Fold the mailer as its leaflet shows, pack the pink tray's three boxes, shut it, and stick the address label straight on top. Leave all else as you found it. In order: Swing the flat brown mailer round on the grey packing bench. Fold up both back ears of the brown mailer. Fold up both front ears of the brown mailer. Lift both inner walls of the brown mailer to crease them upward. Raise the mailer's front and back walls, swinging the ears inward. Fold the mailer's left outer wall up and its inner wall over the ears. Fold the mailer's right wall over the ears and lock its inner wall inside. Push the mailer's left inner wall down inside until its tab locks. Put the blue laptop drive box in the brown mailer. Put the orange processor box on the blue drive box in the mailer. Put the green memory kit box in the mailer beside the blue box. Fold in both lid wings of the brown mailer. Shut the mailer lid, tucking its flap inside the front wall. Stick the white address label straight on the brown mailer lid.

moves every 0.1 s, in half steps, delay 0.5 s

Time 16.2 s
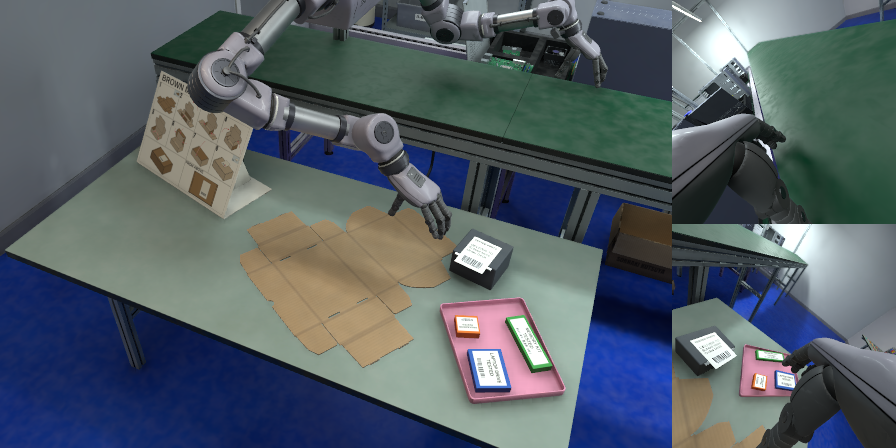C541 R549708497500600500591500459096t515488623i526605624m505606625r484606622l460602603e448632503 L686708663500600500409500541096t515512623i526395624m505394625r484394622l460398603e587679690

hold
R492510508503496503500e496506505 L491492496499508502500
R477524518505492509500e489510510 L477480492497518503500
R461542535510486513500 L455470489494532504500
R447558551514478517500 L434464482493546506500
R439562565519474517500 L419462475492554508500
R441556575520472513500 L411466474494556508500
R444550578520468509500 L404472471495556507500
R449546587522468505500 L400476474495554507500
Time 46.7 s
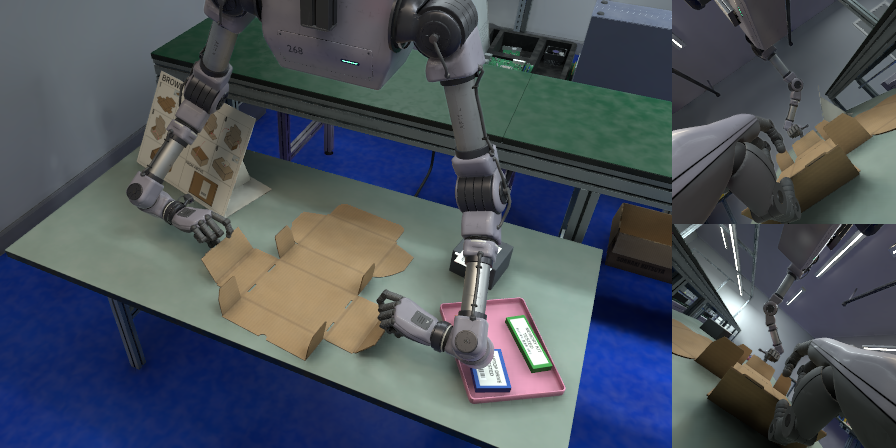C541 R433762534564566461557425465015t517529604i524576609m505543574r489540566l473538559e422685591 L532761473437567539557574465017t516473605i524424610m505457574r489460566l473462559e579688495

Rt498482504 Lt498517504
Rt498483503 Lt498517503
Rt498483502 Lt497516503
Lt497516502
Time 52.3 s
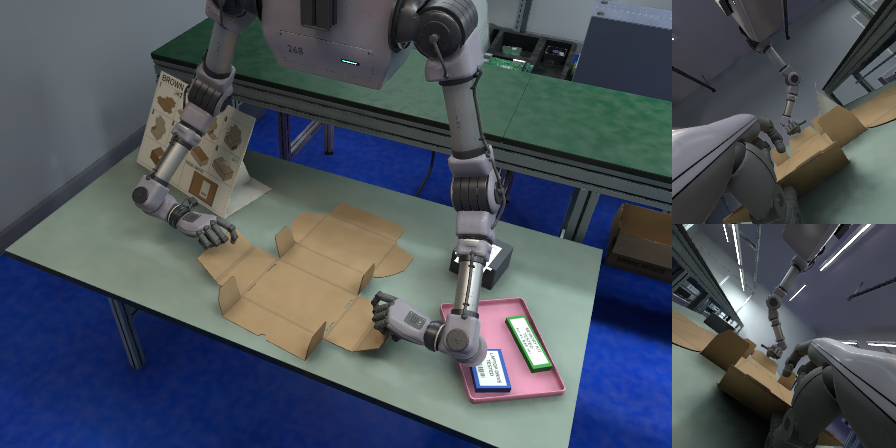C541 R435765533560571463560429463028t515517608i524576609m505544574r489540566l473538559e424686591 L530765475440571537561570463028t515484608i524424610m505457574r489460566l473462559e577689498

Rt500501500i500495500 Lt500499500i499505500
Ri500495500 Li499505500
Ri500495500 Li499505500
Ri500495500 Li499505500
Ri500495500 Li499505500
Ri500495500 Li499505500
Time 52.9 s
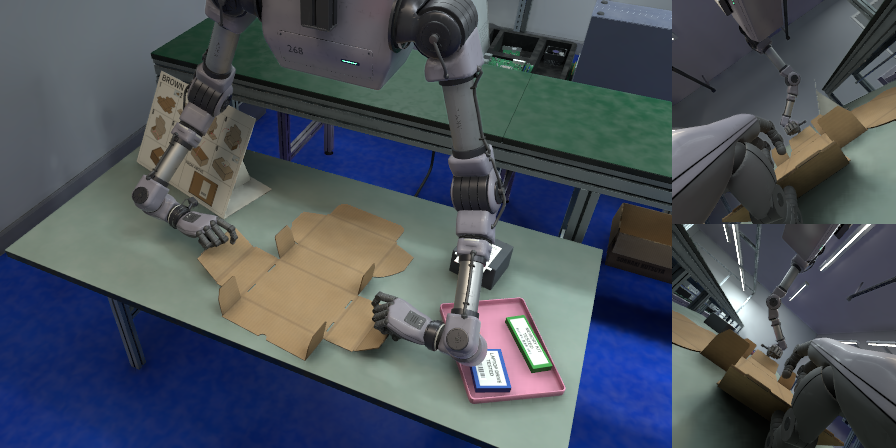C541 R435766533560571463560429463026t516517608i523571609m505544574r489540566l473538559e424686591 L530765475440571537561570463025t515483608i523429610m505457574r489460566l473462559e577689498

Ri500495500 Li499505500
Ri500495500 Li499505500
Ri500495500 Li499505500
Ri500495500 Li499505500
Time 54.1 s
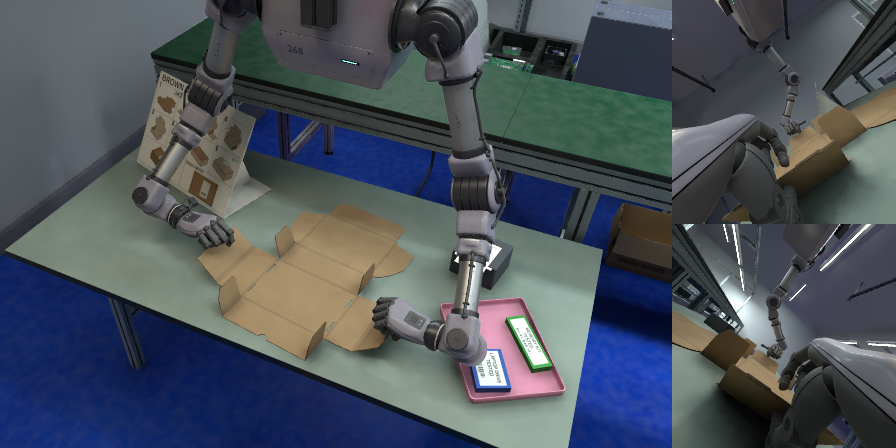C541 R435766533560571463560429463016t516518608i521554609m505544574r489540566l473538559e424686591 L530765475440571537561570463015t515482608i521447610m505457574r489460566l473462559e577689498

Rt500510498i499493497m500500497r500500497 Lt500490497i499507497m500500497r500500497l500500498
Rt500510497i499494499m500500497r500500497l500500498 Lt500490497i499506499m500500497r500500497l500500498
Rm500500497r500500497l500500498 Lm500500497r500500497l500500498
Rm500500497r500500497l500500498 Lt501491496m500500497r500499497l500500498
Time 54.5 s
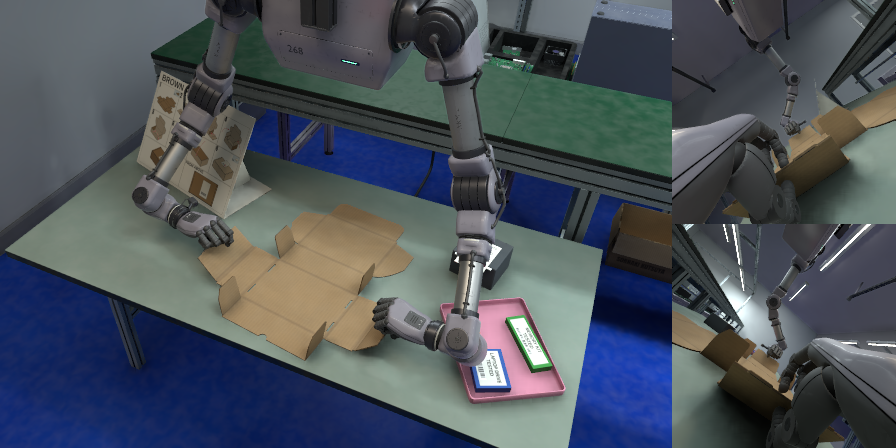C541 R435766533560571463560429463008t516524607i521550607m505544573r489540564l473538558e424686591 L530765475440571537561570463004t516474607i521452606m505457572r489460564l473462558e577689498

Ri500495497m500500497r500501497l500500498 Li500506496m500500497l500499498
Rm500500497l500501498 Lm500500497r500499497l500499498
Rm500500497r500501497l500501498 Lm500500497l500499498
Rm500500497l500501498
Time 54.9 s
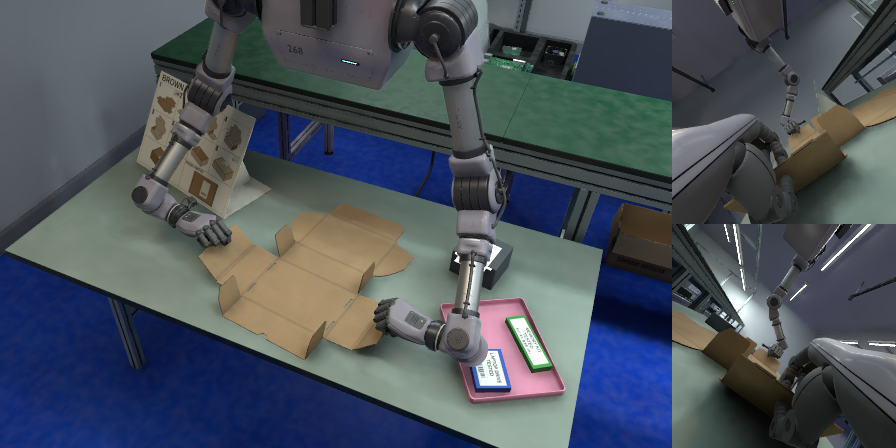C541 R435766533560571463560430463000t516529608i521544605m505544569r489541561l473538556e424685591 L530765475440571537561570463000t516471608i521456605m505456568r489459561l473462555e578689498

Lm500499498r500499498l500499499
hold
Rm500500499r500501499l500501499
L498500499499500502500
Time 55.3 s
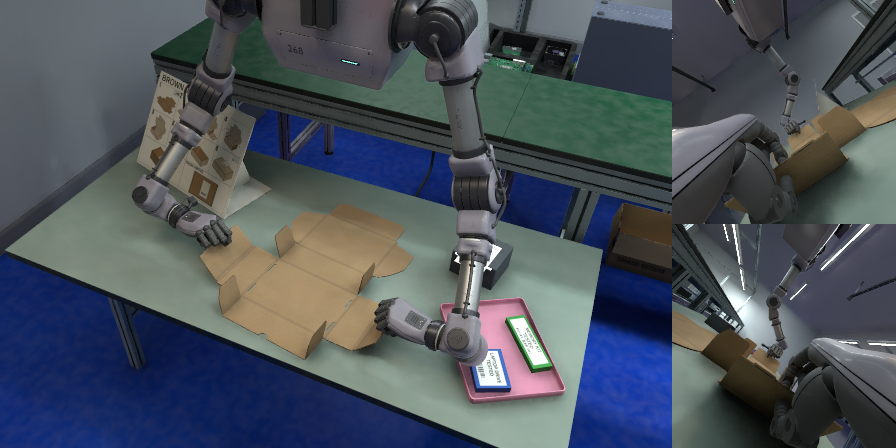C541 R435766533560571463560430462000t516529608i521544605m505545566r488542558l473538553e424685591 L530765475440571537561570463000t516471609i521456606m505456565r488458558l473461553e578689498

hold
hold
hold
R504498495499498502500 L496500500498500499500
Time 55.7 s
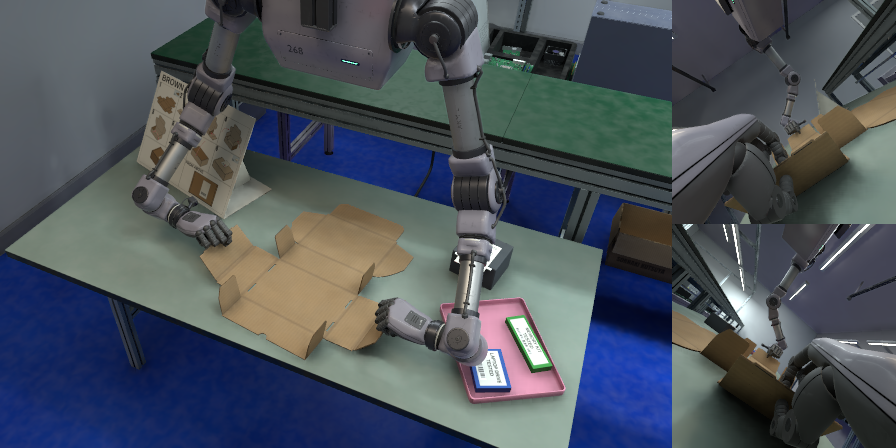C541 R435766533560571463560429462000t516530608i521544606m505545563r488543556l472539551e424686591 L530765475440571537561570463000t516470609i521456606m505455563r488457555l472461551e578689498

R515492491507498514500 L486494507492502488500
R524486484515500526500i500494495l500501500 L476484516485502474500
R534486482521500536500 L467484525479500464500
R540490478525500542500 L462492527473500457500i500508494l500499499
R544496474526500544500 L457498527471500457500
R542502475524500541500t501507497i499491494 L460502526475500463500
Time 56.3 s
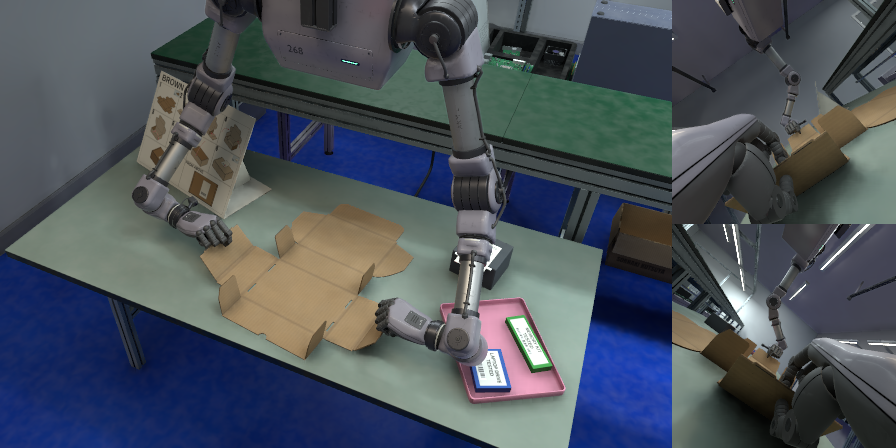C541 R435765533559572464562431462000t516530608i521545606m505545563r488543555l472540551e426685594 L530765475441573536562569462000t516470609i521456606m505455563r488457555l472460551e579689501

R540492474517502531500 L461494524482500472500
R536474477508502517500i499489491 L464476523489500484500t501492496i499511490
R534460478504500506500 L461460524495500491500
R536454477 L461452524
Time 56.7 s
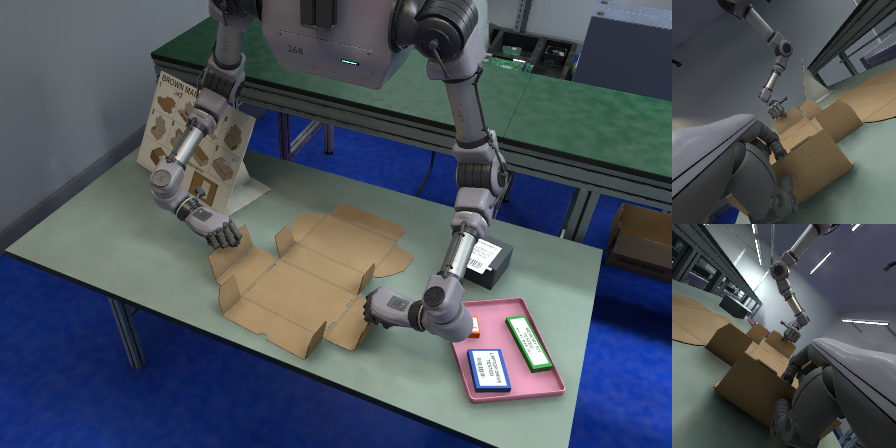C541 R441764530536591479578458453001t516530608i521547607m505545563r488543555l472541551e438683605 L524764478466591522578541452001t516471608i521454608m505455563r488457555l472460551e580690521

R540454474499500497500t500506498i499486488 L458454525503500503500
R545462472495500491500 L457462527507500510500t500493498i499515487
R548472471492498488500 L455474528510502513500
R549482469493498486500t500505499i499485486 L450482530510502513500
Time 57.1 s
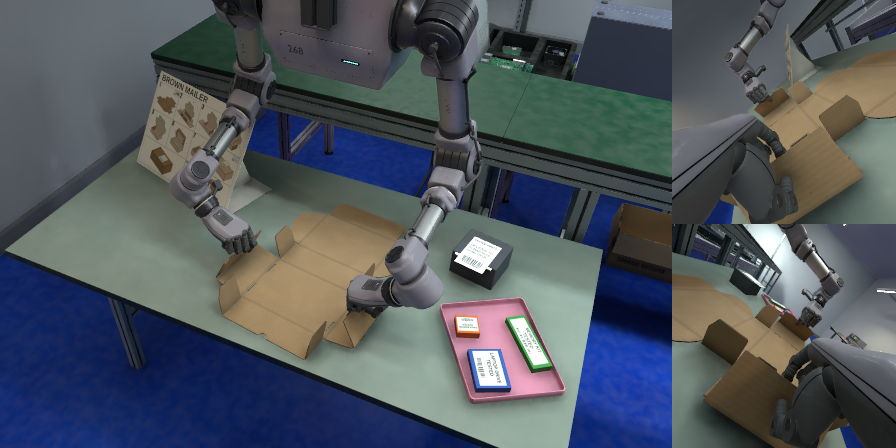C541 R448760525517598489583480448003t516529608i521549610m505545563r488543555l472541551e455685603 L517760482483598510583520449003t516471608i521451610m505455563r488457555l472460550e569691534

R539492476494500489500 L458492525507500510500t500494500i499516486
R521498487
R506502496t500504501 L494502504
Lt500496501i499517485
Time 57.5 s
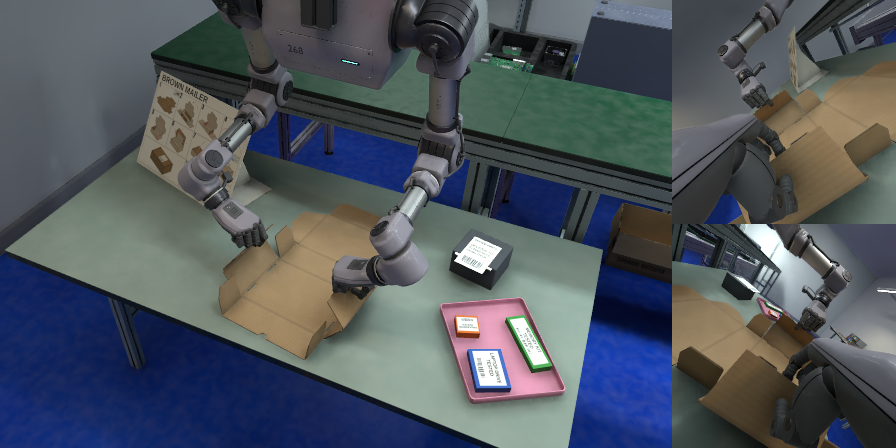C541 R455752521518598488583478448003t516529607i521550611m505545563r488543555l472541551e463685601 L510752487482598511583521449003t516470607i521450611m505455563r488457555l472460550e563691539

hold
hold
R488504508499498497500t500502501i499491494 L512504492503502503500t500498501i499509493
R470506518t500501500i500499500 L530504482t500499500i500501500
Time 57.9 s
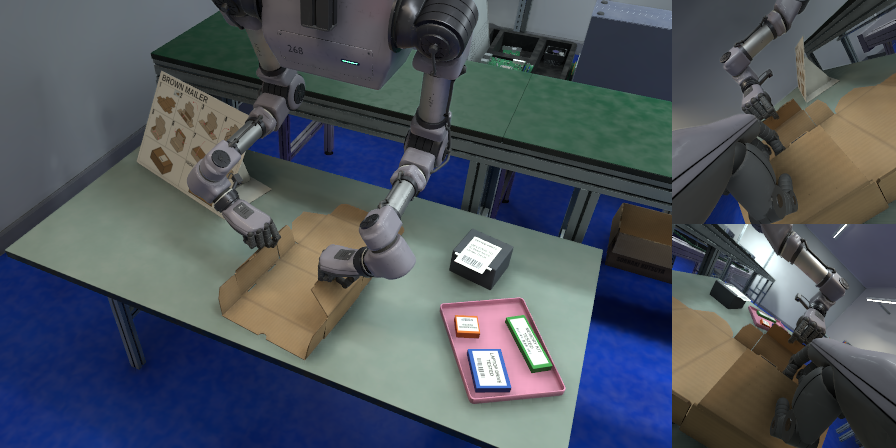C541 R463749516524596485581472449003t516530606i521551611m505545563r488543555l472541551e471686597 L502749492476596514582528450003t516470606i521449611m505455563r488457555l472460550e557690543

R458506525498498495500t500499500i500501500 L542506475503502503500t500501500i500499500
R455504528 L545504472503500503500
R446502533496500494500t500498500i500501499 L553502469504500506500t500502500i500499500
R443498534495500491500t500498500 L557498466505500509500t500502500
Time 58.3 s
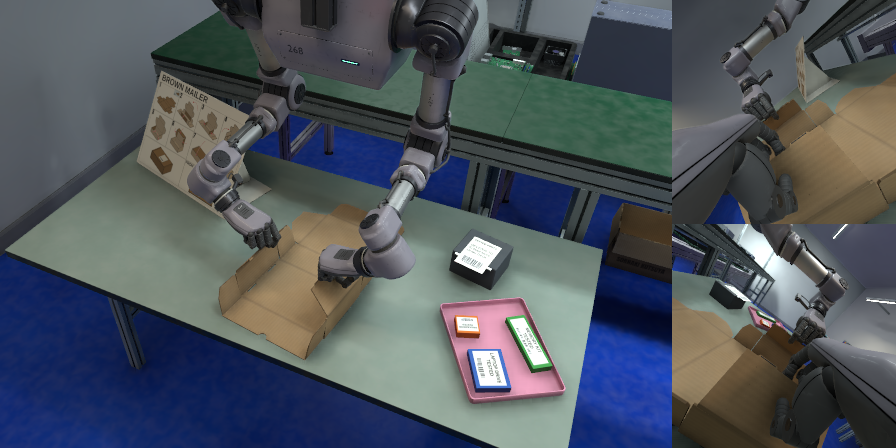C541 R463749516524596484581471449003t516530607i521551611m505545563r488543555l472541551e470686597 L502749492476596515582528450003t516470606i521449611m505455563r488457555l472460550e556690543

R450486528495500491500t500495500i501505500m500500501 L550486472505500509500t500505500i500495500m500500501r500500501
R458472521t499492502i501511500m500499505r500498505l500498504 L542472479t500508502i501489499m500501505r500502505l500501504
R471452507500500500500t499492501i501515499m500500506r500499505l500499504 L531454494500500500500t500508501i502485498m500500506r500503506
R483444495503500503500m500500506r500499505l500499504 L516444507499500497500t499506501i501488499m500500506r500503507l500501504
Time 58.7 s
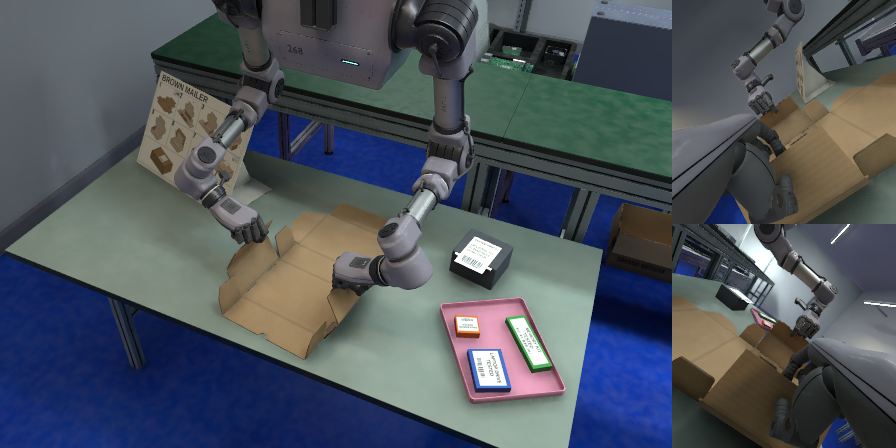C541 R452750522527595483581468450005t516529607i521552611m505545563r488543555l472541551e451683607 L513749485473595517581532450005t516471607i521448611m505455563r488457555l472460550e574690533

R492462494t500499500m500500506r500499505l500499504 L508460508499500497500t500502500m500500506r500501506l500501504
Rm500499505r500499505l500499504 Lt499499501m500501505l500501504
Rt500502501r500499504l500499504 Lt500497501m500501504l500501504
R501500498t500503501m500500502l500499502 Lt500497500r500500501l500501503
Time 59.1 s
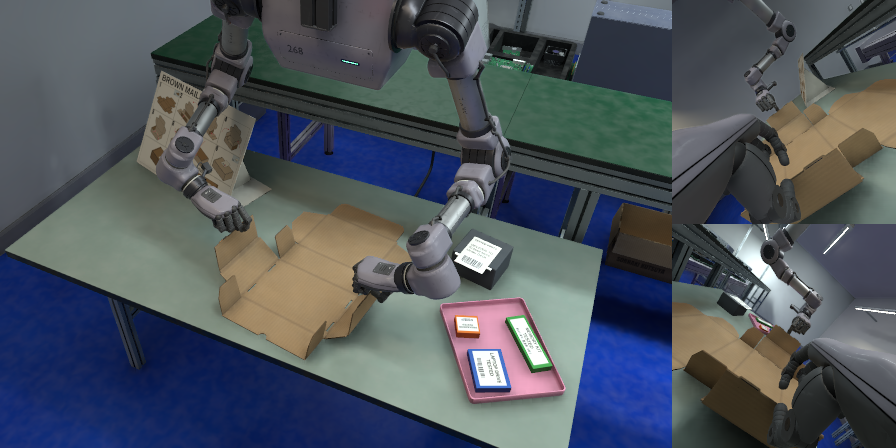C541 R443743527530593481579464451017t516521608i522562610m505544567r488542559l473539554e433676615 L522743481470593518580536451017t516479608i522438610m505456567r488459559l472460553e590685526

Rt500503500r500499501 Lt500497500
Rt500503500 Lt500497500
Lt500499501i500499502m500500501
Rt500502500 Lt500505508i501491510m500499512r500501505l500501501
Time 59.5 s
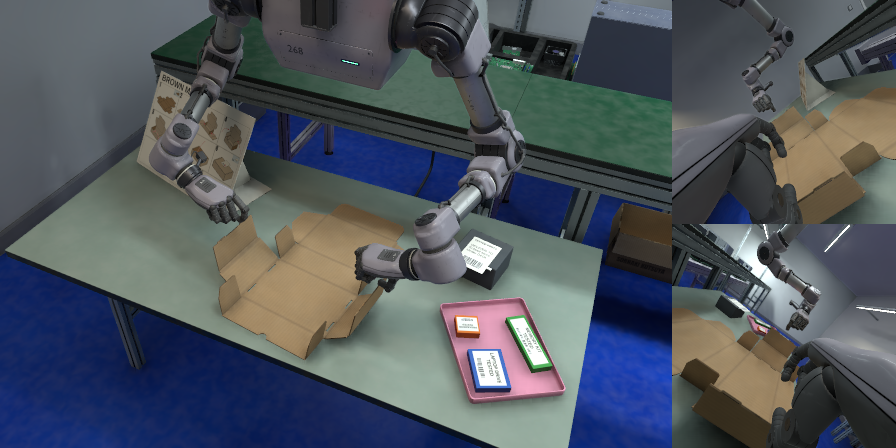C541 R442738526529594482580466451021t516520608i523569610m505543573r489541565l473538558e430674616 L523738482471594518580534451021t515480609i523431610m505456573r489460565l473462558e594683526

Lt499518515i502478516m500489533r500498526l501502514
Lt500527514i502470512m500459547r499472551l499490538
Lt500529507i502476505m500445539r496444550l492457547
Lm500454518r495443531l487437530
